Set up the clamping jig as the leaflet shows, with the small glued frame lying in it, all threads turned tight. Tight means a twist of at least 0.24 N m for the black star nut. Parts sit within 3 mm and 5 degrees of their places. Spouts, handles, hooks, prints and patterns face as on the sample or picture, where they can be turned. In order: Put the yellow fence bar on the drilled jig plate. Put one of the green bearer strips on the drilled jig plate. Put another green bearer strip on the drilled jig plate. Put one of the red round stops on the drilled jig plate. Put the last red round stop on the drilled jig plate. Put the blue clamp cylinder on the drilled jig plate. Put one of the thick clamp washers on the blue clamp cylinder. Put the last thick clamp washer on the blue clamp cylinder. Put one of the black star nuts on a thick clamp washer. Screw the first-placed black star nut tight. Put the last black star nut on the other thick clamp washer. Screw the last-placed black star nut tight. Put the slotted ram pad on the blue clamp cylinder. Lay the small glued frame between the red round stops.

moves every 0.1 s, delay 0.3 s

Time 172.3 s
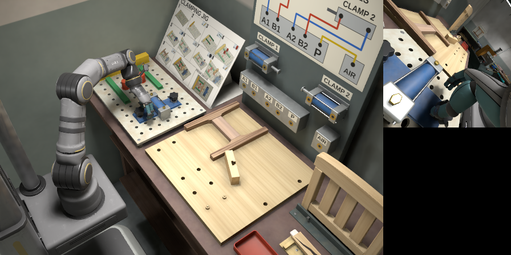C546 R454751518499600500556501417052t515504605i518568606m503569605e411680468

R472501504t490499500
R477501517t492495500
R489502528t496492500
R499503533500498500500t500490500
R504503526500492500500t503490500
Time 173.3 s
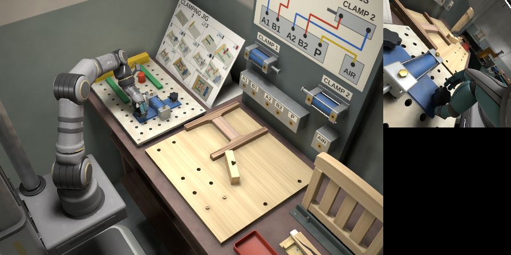C546 R447751521500600500563500422048t509508604i518568606m503569605e409680468

R499500500501438500500
R499500500501438500500
R499500499500438500500
R499499499500439500500
R499499499500444500500
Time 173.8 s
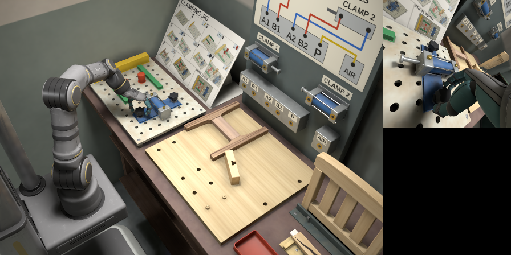C546 R446751522500600500599500490046t513510604i518568606m503569605e407672451

R500499500501450500500
R500499500501454500500
R501499500501458500500
R501499500500460500500
R501500500500460500500
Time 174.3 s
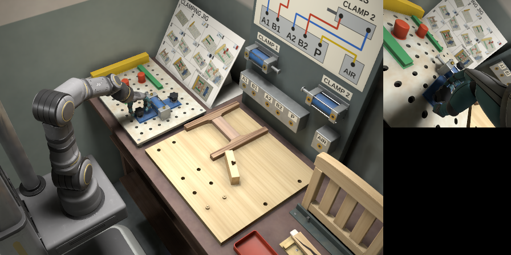C546 R446751521500600499573501568046t513510604i518568606m503569605e406669435

R501500500500458500500
R501499500501456500500
R501498500502452500500
R500497501502446500500e494506548
R500498501502449500500
